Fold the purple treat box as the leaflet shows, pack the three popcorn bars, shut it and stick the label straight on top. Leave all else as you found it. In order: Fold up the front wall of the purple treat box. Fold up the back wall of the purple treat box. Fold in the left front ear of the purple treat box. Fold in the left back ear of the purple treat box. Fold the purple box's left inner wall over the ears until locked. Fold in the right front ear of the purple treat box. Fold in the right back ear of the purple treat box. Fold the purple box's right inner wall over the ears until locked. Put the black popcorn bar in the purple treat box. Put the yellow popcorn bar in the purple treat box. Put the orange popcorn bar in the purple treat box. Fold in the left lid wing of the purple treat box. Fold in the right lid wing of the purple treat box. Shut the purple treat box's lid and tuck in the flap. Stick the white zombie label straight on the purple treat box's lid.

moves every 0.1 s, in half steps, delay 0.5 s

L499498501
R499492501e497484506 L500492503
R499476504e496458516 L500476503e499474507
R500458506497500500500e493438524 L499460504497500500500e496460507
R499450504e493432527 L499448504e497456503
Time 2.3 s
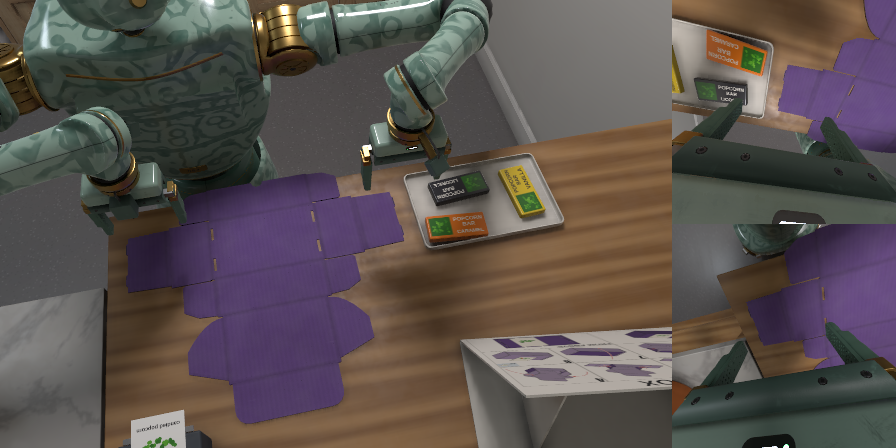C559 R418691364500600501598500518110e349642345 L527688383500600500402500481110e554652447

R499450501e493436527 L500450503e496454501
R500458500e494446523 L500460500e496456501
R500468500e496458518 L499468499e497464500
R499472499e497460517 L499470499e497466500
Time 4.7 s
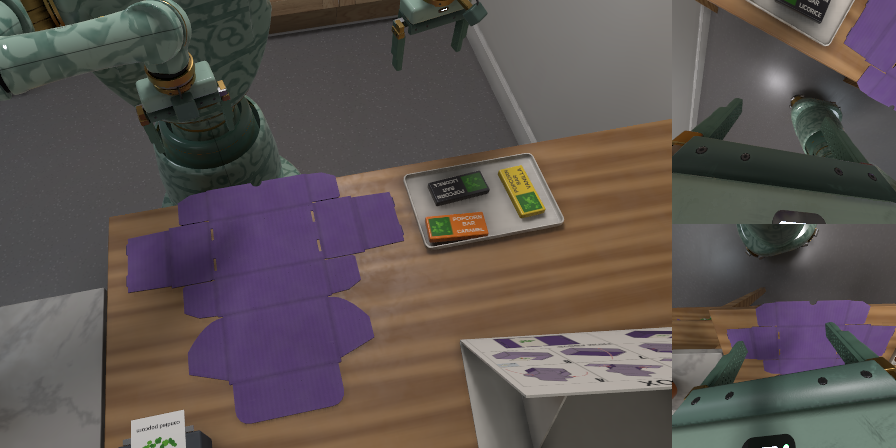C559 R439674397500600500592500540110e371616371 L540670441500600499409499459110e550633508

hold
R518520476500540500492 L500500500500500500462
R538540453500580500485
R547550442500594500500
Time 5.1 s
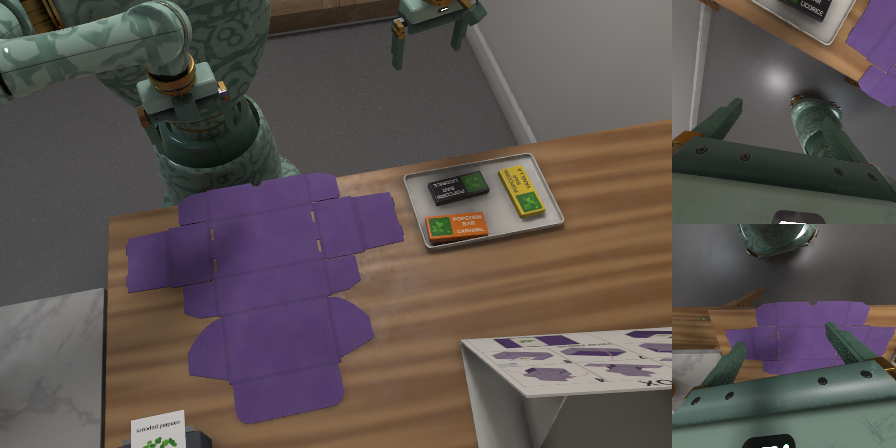C559 R438675396500600501592500540110e371617372 L540671440500600500409500459110e550632510

R547550442499594499492
R544548445499594499500
R544548445499594499493
R547550442499596499500
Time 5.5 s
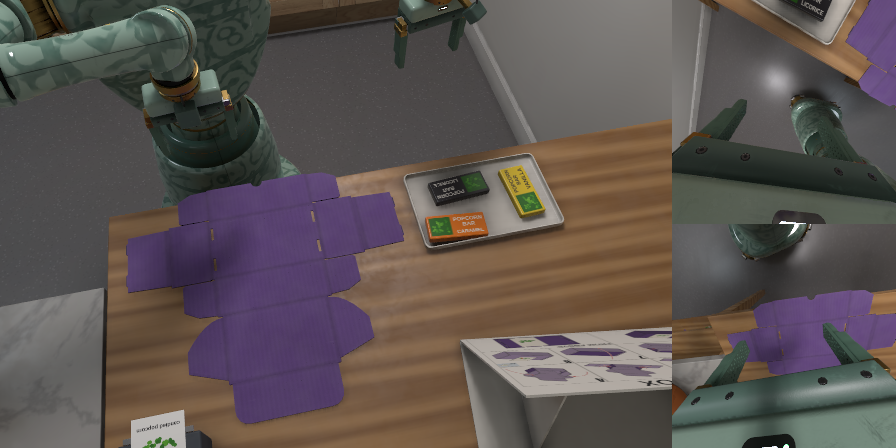C559 R441677393500600501598500521095e372618371 L540671440500600500409500459084e550632510

R547548442499594499492
R544546445499590499500 L499498501
R539542452497582500500
R525526469497554500500
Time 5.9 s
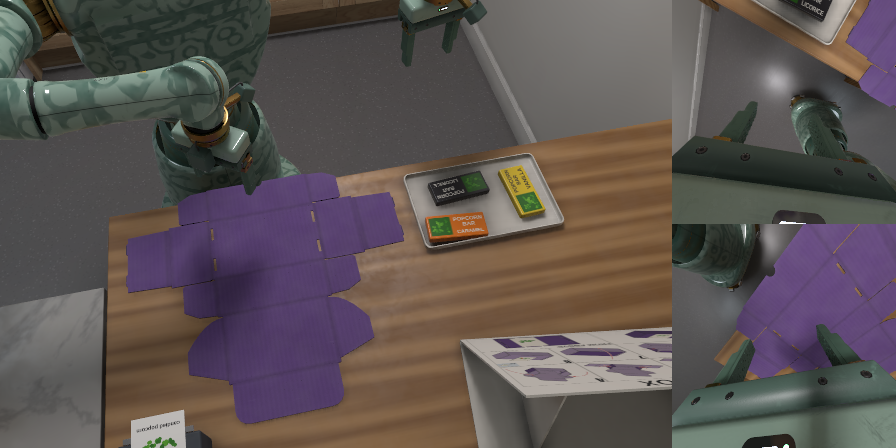C559 R451688380500600501588501452080e379626370 L540671440500600500409500459072e550633510

R511510486499524499500
R503502497499508499500
R500500500499502499500
hold
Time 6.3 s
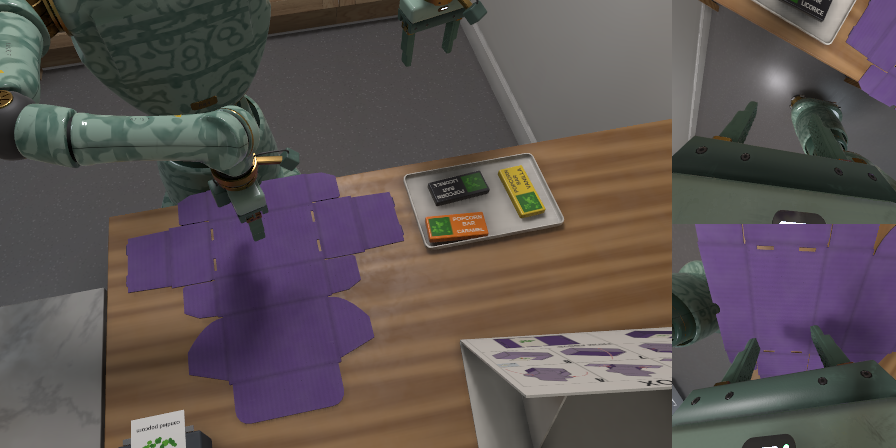C559 R460699368500600501537501407072e388635370 L540671440500600500409500459072e550632510

hold
hold
hold
hold
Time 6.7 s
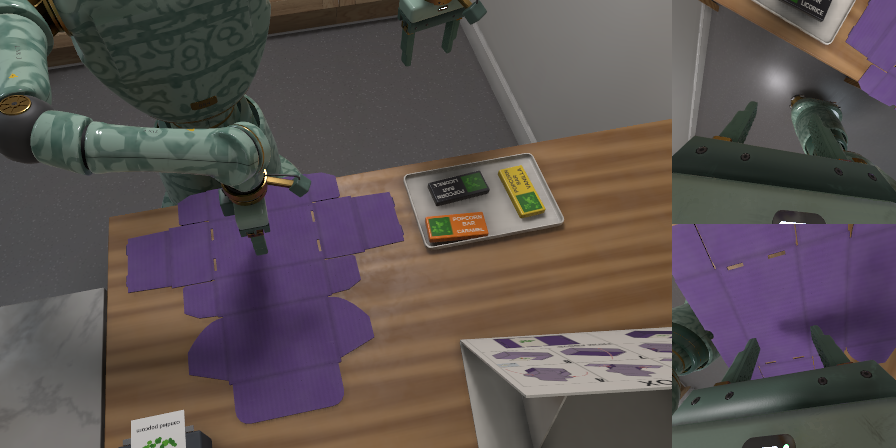C559 R463702365499600501520501402072e392639371 L540671440500600500409500459072e550632510

R499496501 L499498501
hold
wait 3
L500500503500502500500
L503502506499508501500
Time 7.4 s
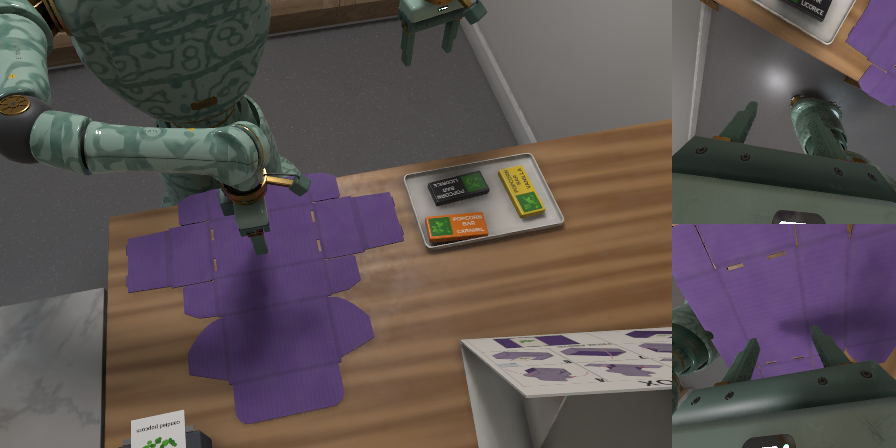C559 R463702365500600500520500402072e392639371 L540671440500600500409500459072e550632510

L506506508499512501500
L507510513497516503500
L507512516497522506500
L507516516497528506500
L506522514494534506500
L503526514492540509500
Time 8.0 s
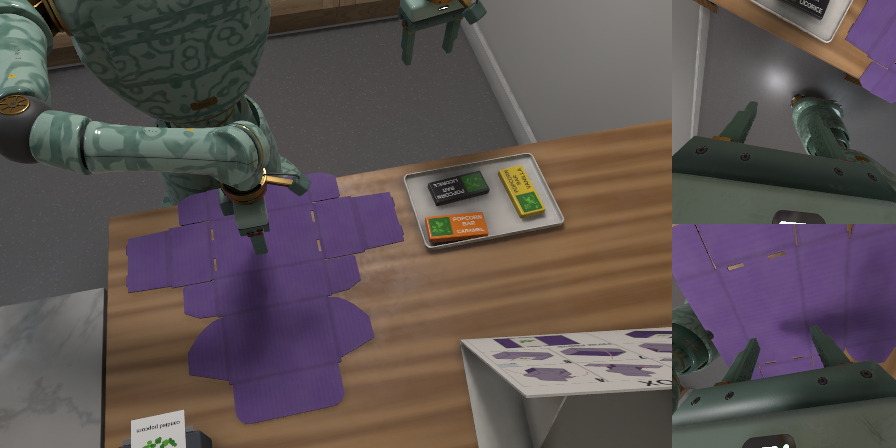C559 R463702365500600500520500402072e392639371 L541671441499600499407499462072e550633510

L497530511490546510500
L492534506487552510500e494534520
Re501502501 L484538499484558510500e496550510
L476542490480566511500e496562504
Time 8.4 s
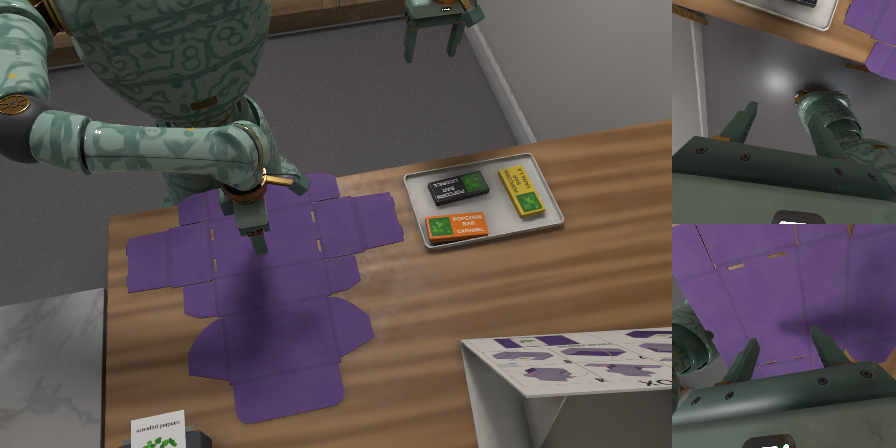C559 R463702365500600500520500402072e392639371 L542674444495600497402495480072e549637514

L460550477473584513500e497576492
L448552465469594514500e499580476
L442540456468590510500e498570467
L432532452462592507500e498562456
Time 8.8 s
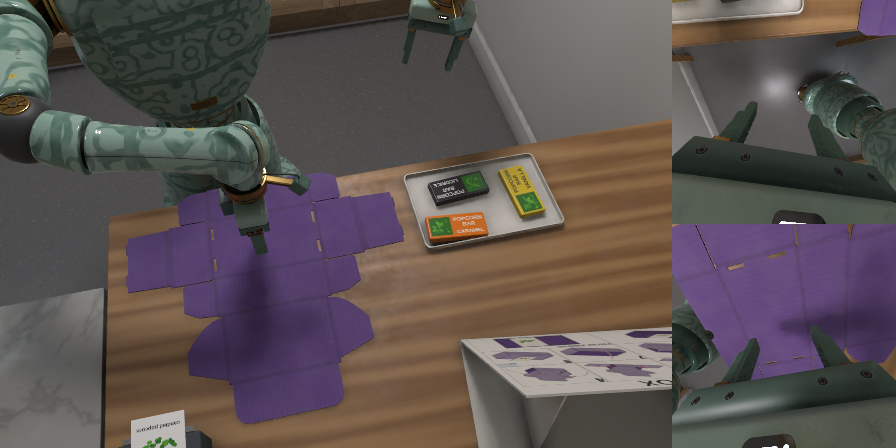C559 R463702365500600500520500402072e392639371 L542681445487599493401488512072e548645519

L421526446459596504500e498558445
L412518441456600502500
L404510438452606500500
L398502441452608497500
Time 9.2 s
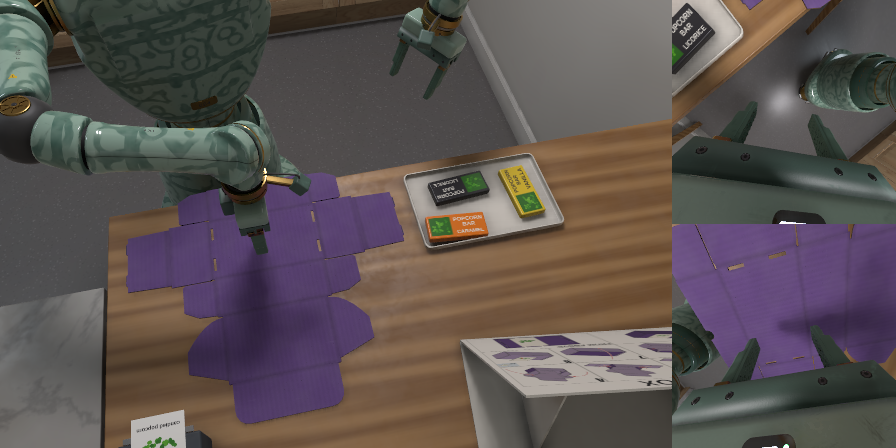C559 R463702366500600500520500402072e392639371 L535690441473595487424487563072e548659518

L395496447452608494500e495514405
L397492454449610492500e495498405
L399490462450610490500e493486405
L404490472453608487500e490476405
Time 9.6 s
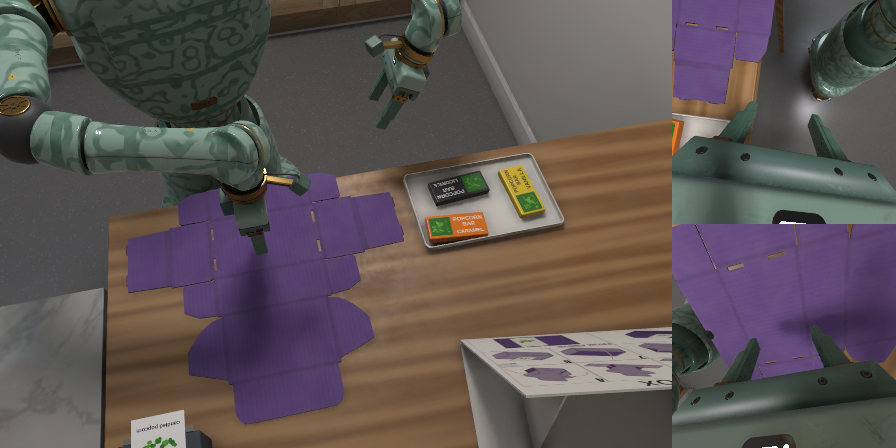C559 R463701365500600500520500402072e392639371 L518696429459590485487510599072e548671506

L414492482458604483500e487464411
L425496490462600482500e486456415
L438498495466598480500e484446422
L450502499472592480500e481446431
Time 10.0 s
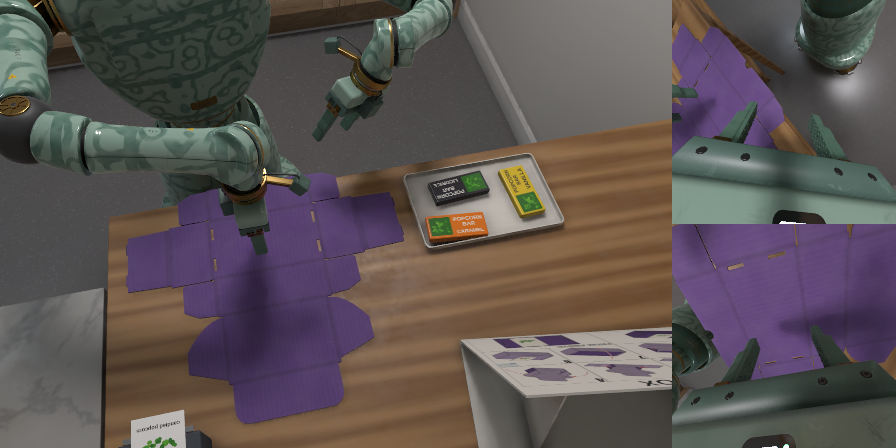C559 R463702365500600500520500402072e392639371 L493696416452587492569543558072e547674485

R500498500 L463504503476584479500e479444442
L475508506482578479500e479442451
L484508504486570477500e479442456
L493508504489562480500e477446463
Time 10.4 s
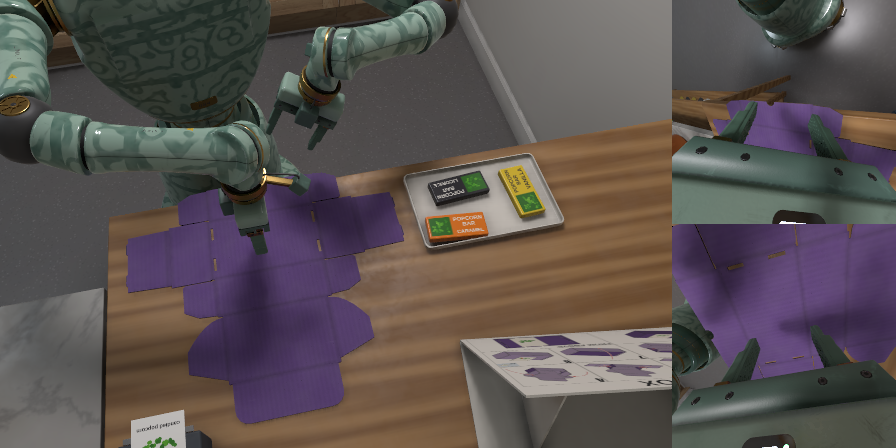C559 R463702365500600500520500402072e392639371 L475695412461592500590538478072e544667464

L499506504493552482500e482452473
L503504503494544483500
L504504501496534487500e487466484
L504504501499524490500
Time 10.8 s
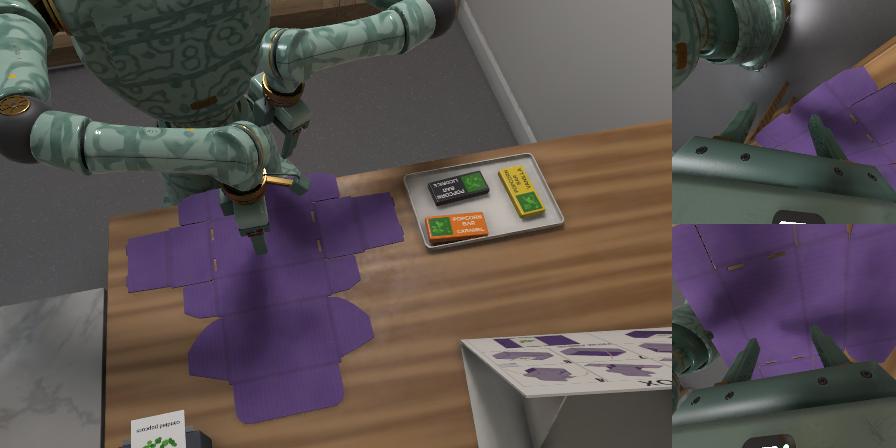C559 R463701365500600500520500402072e392639371 L468696412477597504566519428072e540654451

L504502501499516493500
L501498501499508496500
L500498503
hold
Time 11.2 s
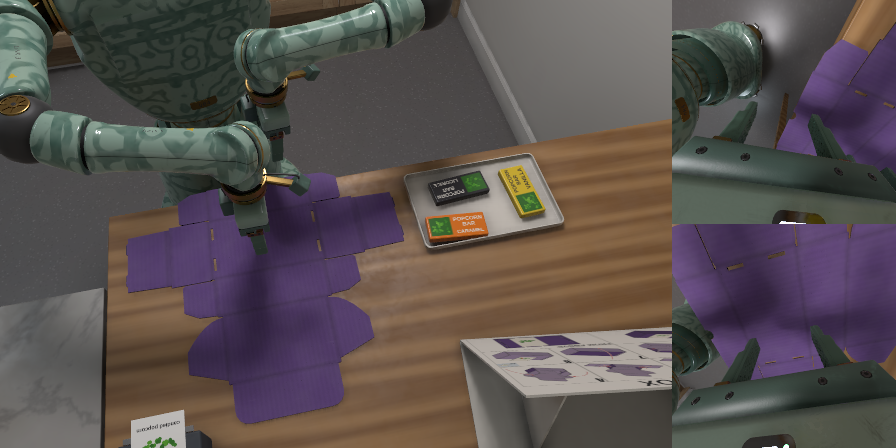C559 R463701365500600500520500402072e392639371 L467698412493600504533506406072e535644444

L499500501500500500500
hold
R499508501 L500508497500500500470
R494532500 L501530487
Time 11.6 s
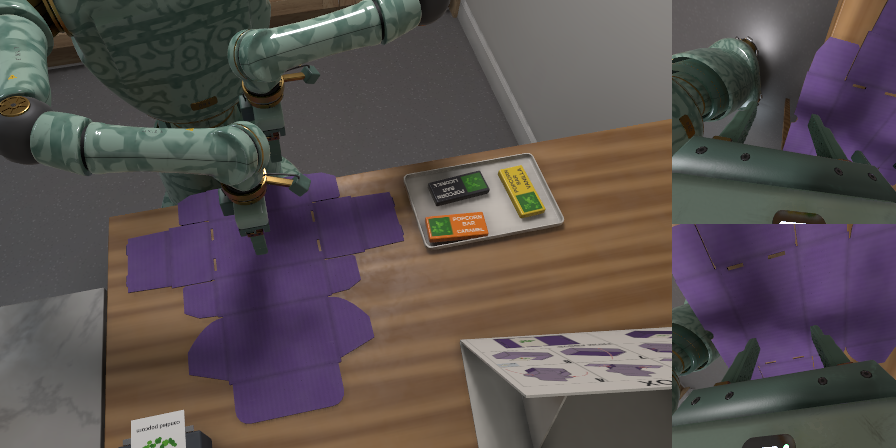C559 R463702365500600500520500402072e392639371 L468699412499600503520503402072e534640442

R490552499 L503550480500500500460
R490558499 L503556477500498500471
R492550500500498500500 L503554480500498500475
R496538501 L503546486
R499528501 L501536490
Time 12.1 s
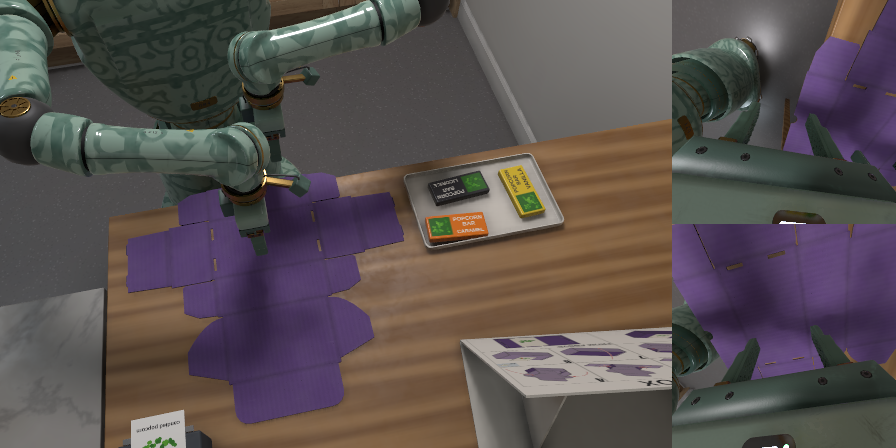C559 R463702365500600500520500402072e392640371 L468699412499600503520503402065e534640442

R499522501 L501526493
R499516501 L500518497
R500510500 L499510499
hold
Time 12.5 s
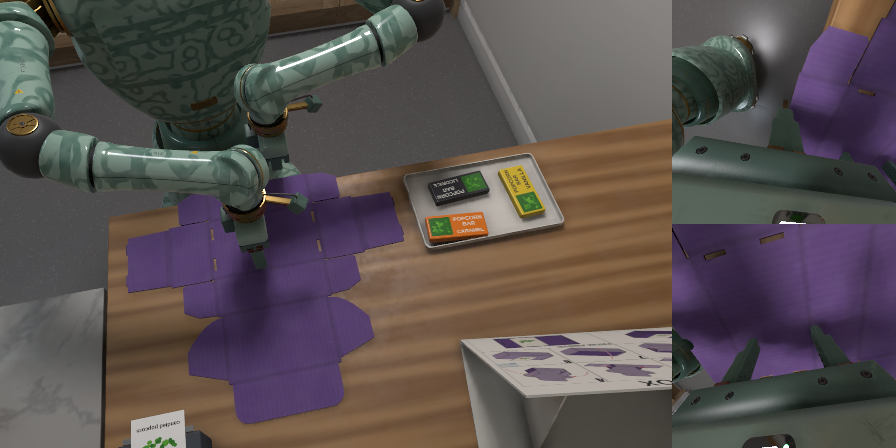C559 R461715365500600500521500402072e391646370 L469712407499600504521504402000e532647440

hold
L500506497
L500510497
hold
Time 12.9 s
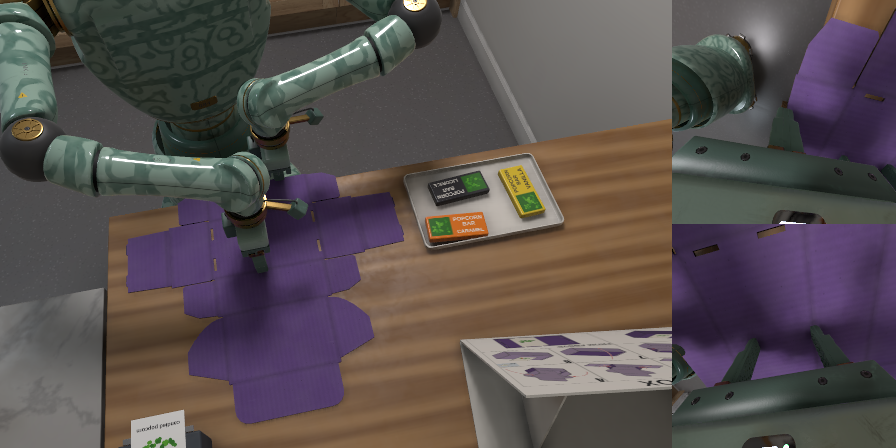C559 R461718365500600500521501402072e391649371 L469718406500600504521504402000e531650440

hold
L500500503
R500508500 L499494507
L497496517
L496500521
L497506511
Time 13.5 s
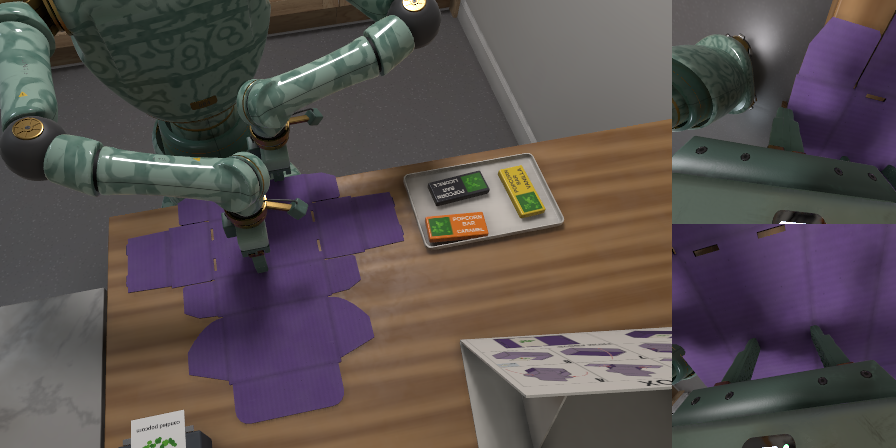C559 R461718365500600500521501402072e391649371 L469718406500600504521503402000e531651440

L501508496
L503504486
L503500483
hold
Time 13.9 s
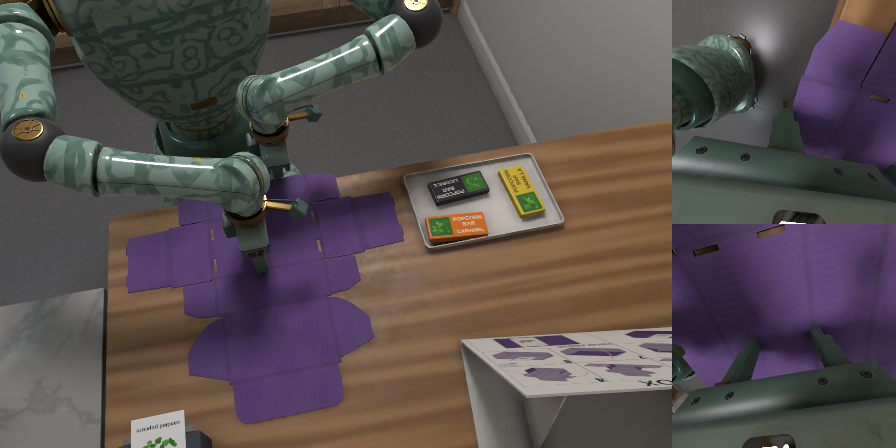C559 R461718365500600501521501402072e391649371 L469718408500600503521503402000e532651440

R499508501 L501498490
L500494492
L501490493
L501486493494500500500
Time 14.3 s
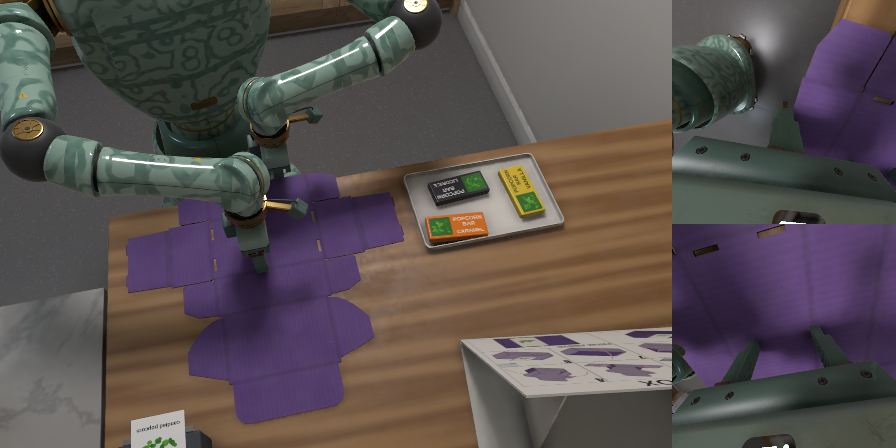C559 R461718365500600501521501402072e391649371 L469719408500600504521504402000e532651440

L500482492489500500500
L501476490483500497500
L501470487479500496500
L503466483476500496500
